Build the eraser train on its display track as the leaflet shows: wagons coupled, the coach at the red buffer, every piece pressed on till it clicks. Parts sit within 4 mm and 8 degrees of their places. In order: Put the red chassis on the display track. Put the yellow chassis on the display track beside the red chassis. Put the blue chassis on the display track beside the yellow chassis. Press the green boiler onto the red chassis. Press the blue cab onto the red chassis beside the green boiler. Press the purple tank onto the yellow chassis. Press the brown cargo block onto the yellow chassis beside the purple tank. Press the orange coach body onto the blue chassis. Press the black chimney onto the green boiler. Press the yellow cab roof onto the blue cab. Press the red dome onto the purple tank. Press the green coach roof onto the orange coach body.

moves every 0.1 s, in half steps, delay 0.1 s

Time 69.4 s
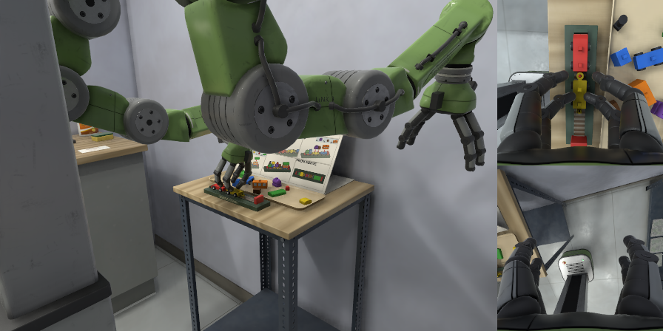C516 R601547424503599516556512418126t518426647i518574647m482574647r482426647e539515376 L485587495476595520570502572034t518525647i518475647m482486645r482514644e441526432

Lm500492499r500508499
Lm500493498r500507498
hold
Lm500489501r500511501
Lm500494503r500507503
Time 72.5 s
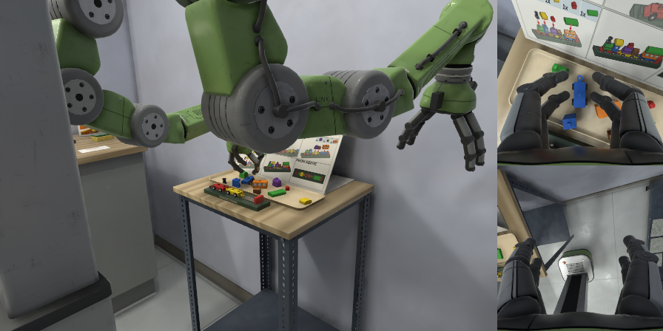C516 R601547424503599516556512418126t518426647i518574647m482574647r482426647e539515376 L499583529522586547590500457034t518525647i518475647m482475647r482525646e439529437

hold
hold
L498508498
L497518496
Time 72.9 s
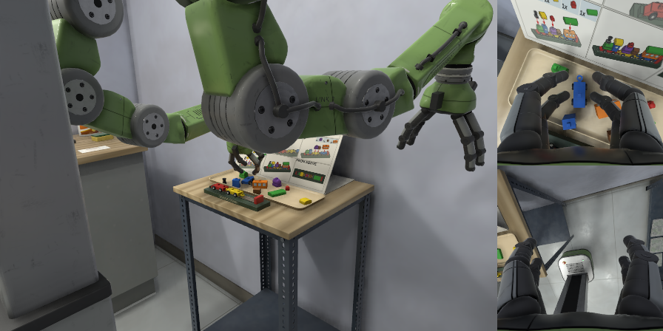C516 R601547424503599516556512418126t518426647i518574647m482574647r482426647e539515376 L499584529522586547590500457034t518525647i518475647m482475647r482525646e439530437

L498524498
L498522498
L498516498
L498508498
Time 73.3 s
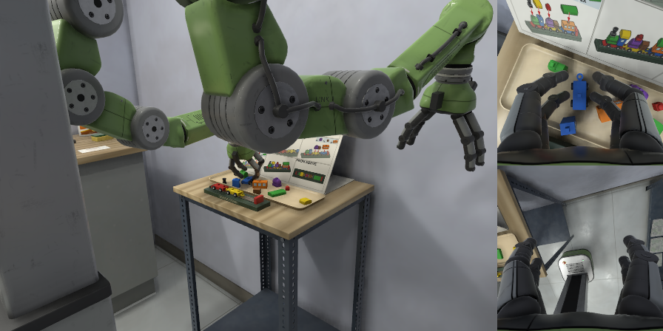C516 R601547424503599516556512418126t518426647i518574647m482574647r482426647e539515376 L499589529522586546590500457034t518525647i518475647m482475647r482525646e439531437

hold
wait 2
Lm500509501r500490500
Lm500516495r500484495
Lm500516495r500484495
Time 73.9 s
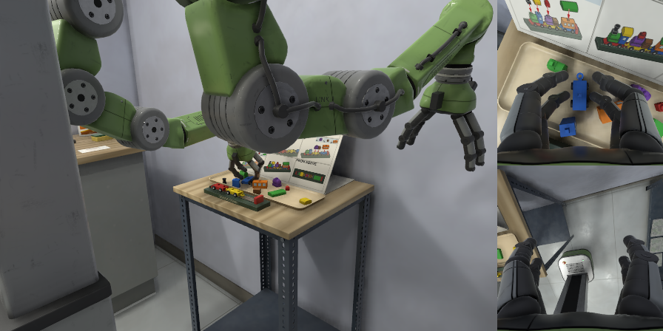C516 R601547424503599516556512418126t518426647i518574647m482574647r482426647e539515376 L499589529522586547590500457034t518525647i518475647m482479647r482520646e439531437

Lm500516494r500484494
Lm500516493r500484493
hold
hold
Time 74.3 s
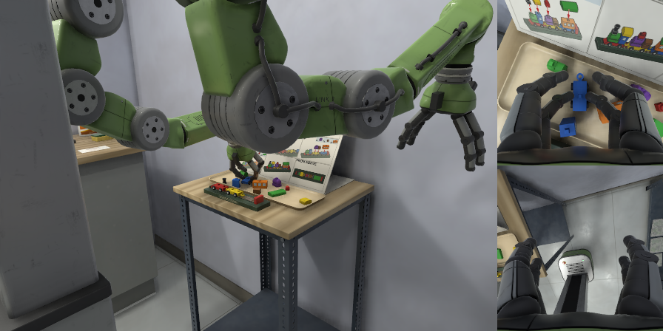C516 R601547424503599516556512418126t518426647i518574647m482574647r482426647e539515376 L499589529522586547590500457034t518525647i518475647m482483646r482517645e439531437

Lr500485494
Lm500515494
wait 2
L500486498
L499472496500498500500
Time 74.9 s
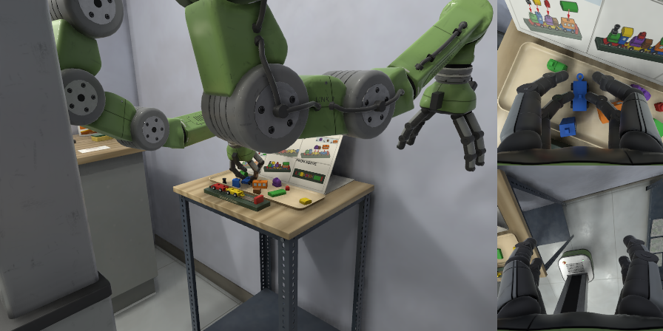C516 R601547424503599516556512418126t518426647i518574647m482574647r482426647e539515376 L499588529522586547590500457034t518525647i518475647m482485645r482515644e439531437

L498460484500488500500
L499456466500476500500
L500466437500456500500
L501484415500436500500
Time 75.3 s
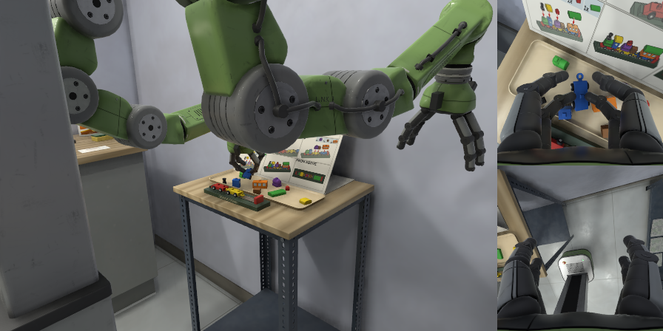C516 R601547424503599516556512418126t518426647i518574647m482574647r482426647e539515376 L498581522514586550597500474034t518525647i518475647m482486644r482516645e438529433

L499494405500428500500
L499498405500426500500
L501500405500424500500
L502498409500426502500
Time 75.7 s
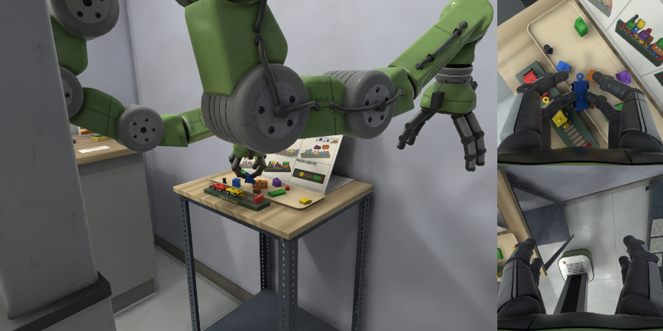C516 R601547424503599516556512418126t518426647i518574647m482574647r482426647e539515376 L498580502487585550596499527034t518525647i518475647m482487644r482516645e441529428

L501498413498432502500
L500498423498438500500
L499502439498452500500
L499506458498466500500
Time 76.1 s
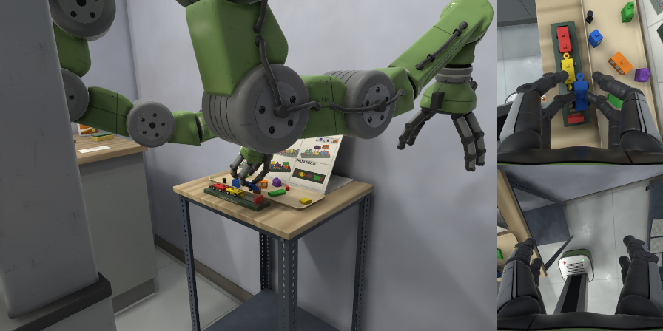C516 R601547424503599516556512418126t518426647i518574647m482574647r482426647e539515376 L498580485467586540576499565034t518525647i518475647m482487644r482516645e448526428

L498510476500480500500
L497510492
L496510499
L498508500498500500500
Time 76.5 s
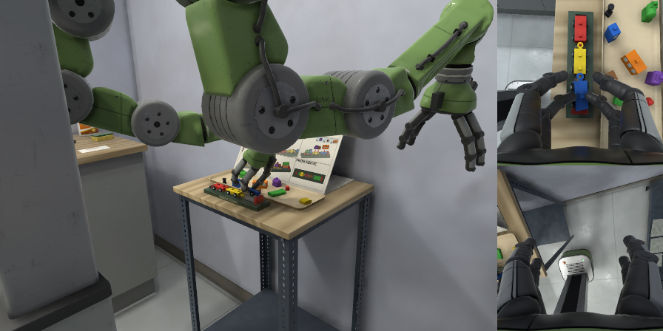C516 R601547424503599516556512418126t518426647i518574647m482574647r482426647e539515376 L497582482463585537570499571034t518525647i518475647m482487644r482516645e449526428

L498506500
hold
L498502498
L498500498
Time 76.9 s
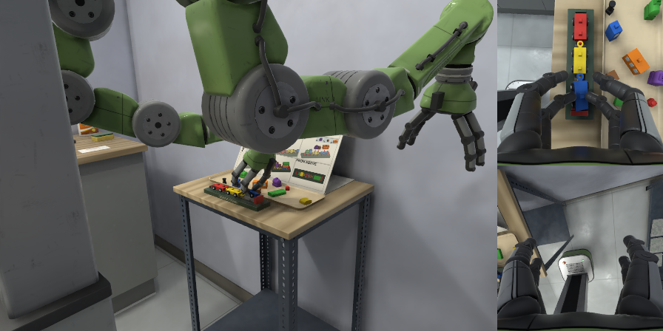C516 R601547424503599516556512418126t518426647i518574647m482574647r482426647e539515376 L497584483463586536570500571034t518525647i518475647m482487644r482516645e450527429

hold
hold
L496502499495506493500
L494506499492512487500
L494506499495508491500
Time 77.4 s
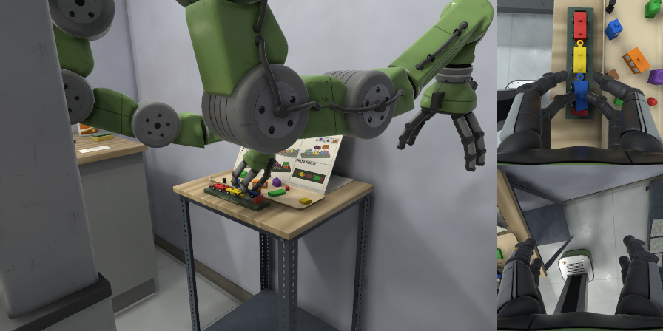C516 R601547424503599516556512418126t518426647i518574647m482574647r482426647e539515376 L497584482467588535572499569034t518525647i518475647m482487644r482516645e446528428

L496504499
L498504500
L498508500
L498510498
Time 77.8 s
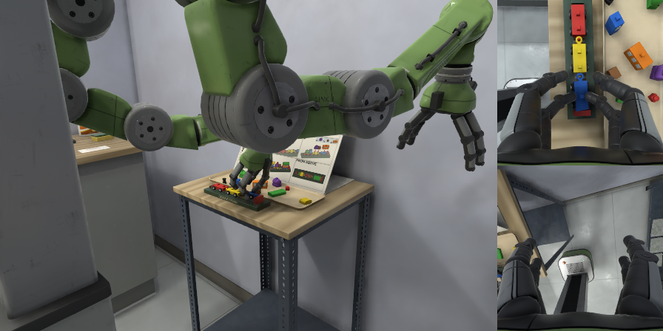C516 R601547424503599516556512418126t518426647i518574647m482574647r482426647e539515376 L497585482470589535574498568034t518525647i518475647m482487644r482516645e446529428

L498510498
L496512499
L496514499m500513495r500487495
hold
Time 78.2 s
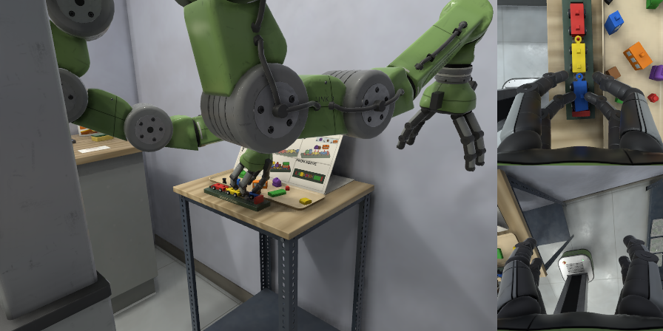C516 R601547424503599516556512418126t518426647i518574647m482574647r482426647e539515376 L497586483471589535573497568034t518525647i518475647m482485644r482515644e446529428

hold
L495506497502500498500
L495500497507500495500
L495498497517502489500
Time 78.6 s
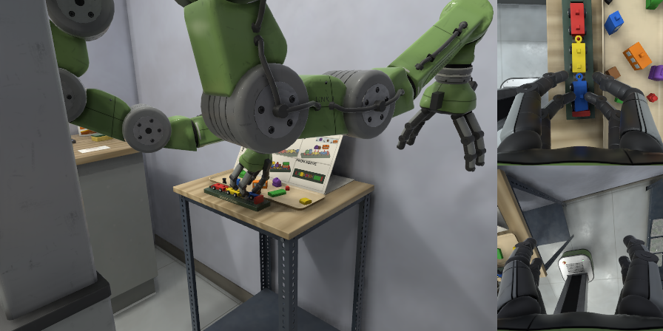C516 R601547424503599516556512418126t518426647i518574647m482574647r482426647e539515376 L497586482473589537573494568034t518525647i518475647m482486644r482516645e444530427

L493496495522502484500
L491498491525502480500
L491498491525502480500m500511496
L493500493518502485500r500485494
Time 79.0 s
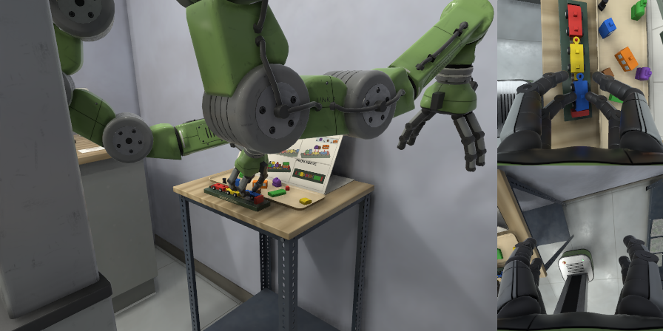C516 R601547424503599516556512418126t518426647i518574647m482574647r482426647e539515376 L496585482485584552572473564034t518525647i518475647m482487643r482517646e433534421

L496500499511500490500
hold
L500500500502500500500
hold
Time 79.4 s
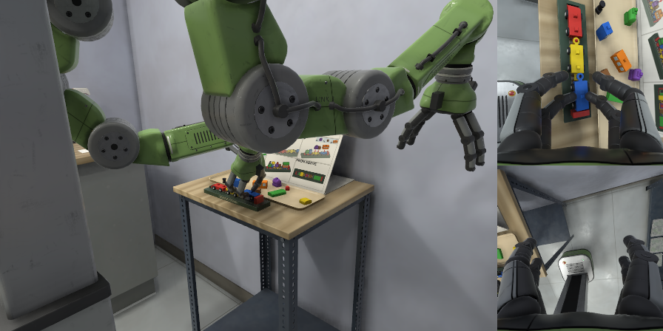C516 R601547424503599516556512418126t518426647i518574647m482574647r482426647e539515376 L496585482489582556571467562034t518525647i518475647m482487644r482516646e431535420

hold
L496500499497502496500
L496502499495504493500
L496504499
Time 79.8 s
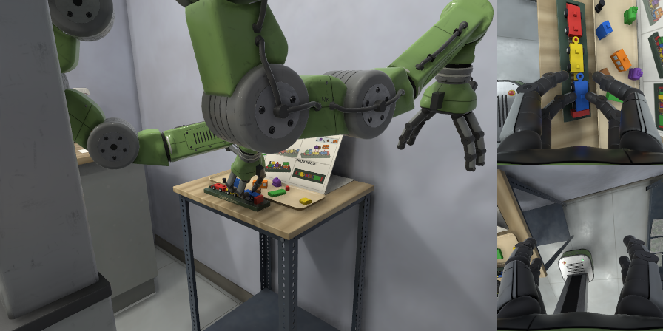C516 R601547424503599516556512418126t518426647i518574647m482574647r482426647e539515376 L496586481491583555571466562034t518525647i518475647m482487644r482516646e429536420

L498506498
L498508498500502500500
L498506500
L498506500
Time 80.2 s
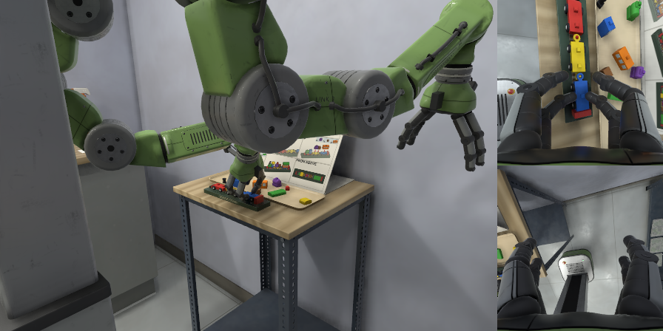C516 R601547424503599516556512418126t518426647i518574647m482574647r482426647e539515376 L496587481492583555572466561034t518525647i518475647m482488643r482517646e429536419

hold
hold
hold
L500500498
L500496498
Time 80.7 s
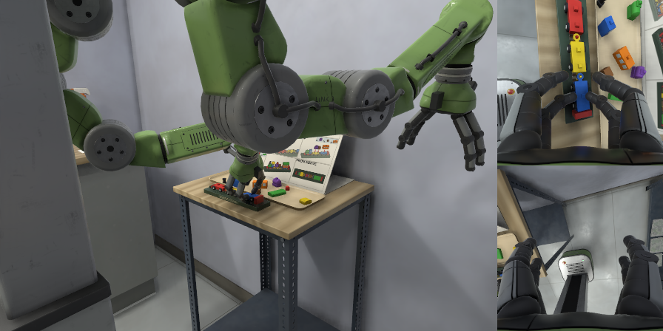C516 R601547424503599516556512418126t518426647i518574647m482574647r482426647e539515376 L496587482493583555572466561034t518525647i518475647m482488643r482517646e428536419

L498496498
L498498498500502500500
L498500498
L498502498
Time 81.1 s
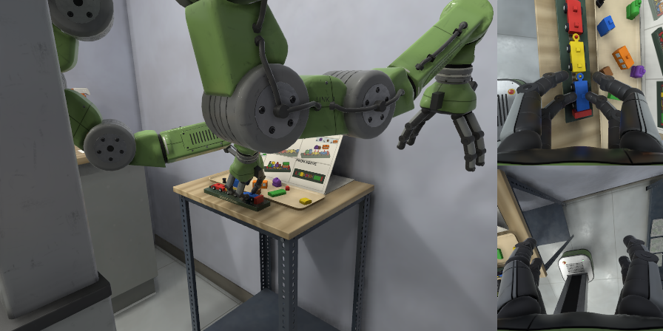C516 R601547424503599516556512418126t518426647i518574647m482574647r482426647e539515376 L496587481493583555572466561034t518525647i518475647m482488643r482517646e428536419

L498504498
L498506498
hold
hold
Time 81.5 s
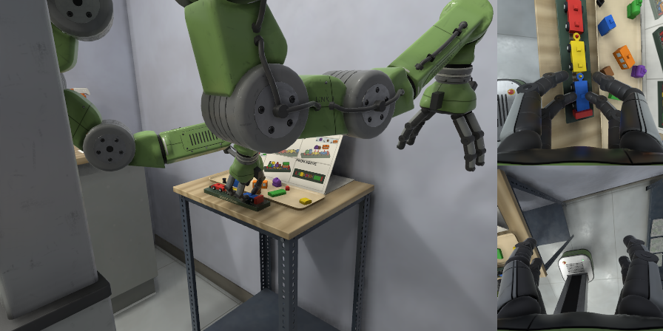C516 R601547424503599516556512418126t518426647i518574647m482574647r482426647e539515376 L496587481493583555572466561034t518525647i518475647m482488643r482517646e428536419

Lm500492500r500510500
Lm500492499r500508499
Lm500493498r500508498
Lm500496500r500509499
Lm500501502r500505501
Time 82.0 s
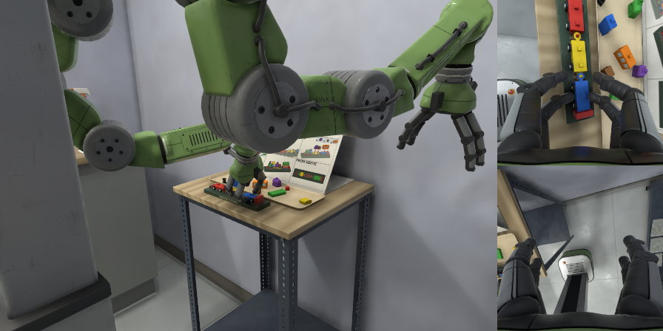C516 R601547424503599516556512418126t518426647i518574647m482574647r482426647e539515376 L496588481493583555572466561034t518525647i518475647m482481642r482524644e428536419

Lm500504502r500501502
Lm500504502r500498502
Lm500502502r500497501
hold
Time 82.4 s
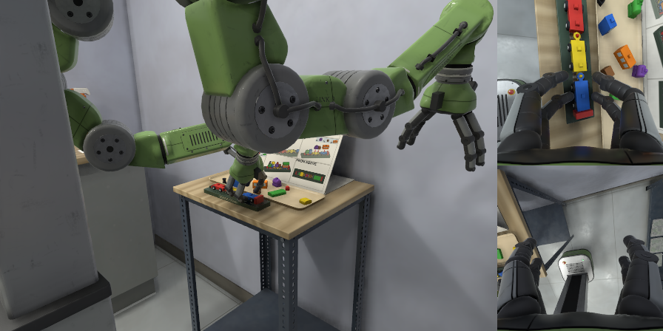C516 R601547424503599516556512418126t518426647i518574647m482574647r482426647e539515376 L496588481493583555572466561034t518525647i518475647m482484645r482526646e428536419

hold
Lm500500501
hold
L498496500t500498500i500502500m500494501r500498501
L498488500t500497499i500505499m500498499r500496499
L497476507t500498500i500502500m500494500r500498500
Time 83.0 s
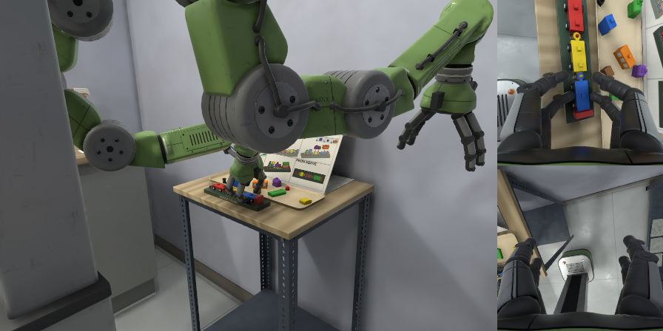C516 R601547424503599516556512418126t518426647i518574647m482574647r482426647e539515376 L496587481493583555572466561033t518524647i518476647m482481647r482524647e428536419

L496468527499500504500
L494468550495498509500
L493476574494498511500
L494488590494498513500
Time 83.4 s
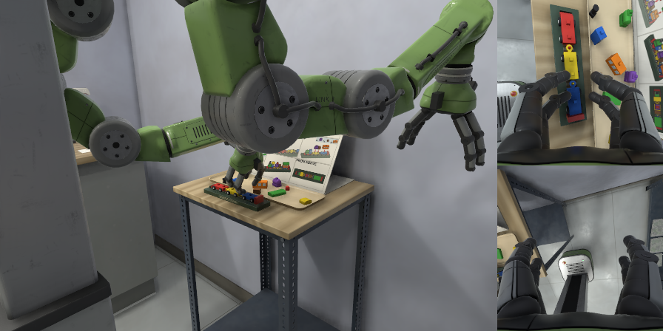C516 R601547424503599516556512418126t518426647i518574647m482574647r482426647e539515376 L495581489489584553573471562030t518523646i518477647m482477646r482523646e434534423

L493494600494496513500
L491498601494496513500
L491498601492498513500
L493498598492498513500
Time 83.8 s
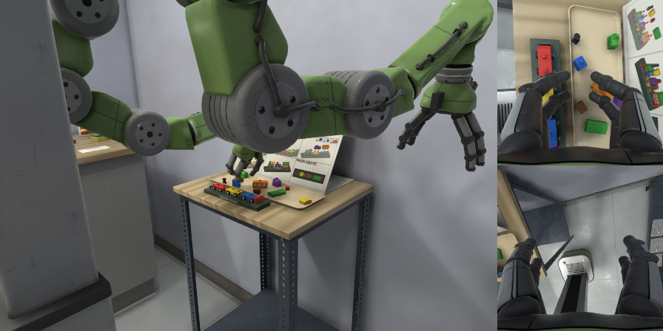C516 R601547424503599516556512418126t518426647i518574647m482574647r482426647e539515376 L494581510479586547574482565030t518523647i518477647m482477646r482523646e447530435

L493498598494498513500
Re502502502 L493498598494498513500e553460579
L492498592496498513500
L495498582496498511500
